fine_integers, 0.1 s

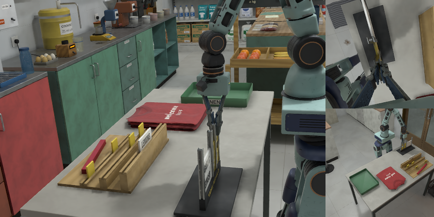R 305 150 1000, 0 0 -100, 100 -1 0, 5. Base. Camera 90 1330 1498, 29 -90 -33, -96 -29 -7
30487,14954,100022,-22320,-22048,-38,463,0,0,0

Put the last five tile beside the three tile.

30491,14955,98066,-22339,-22053,-85,1,-3,-2,0
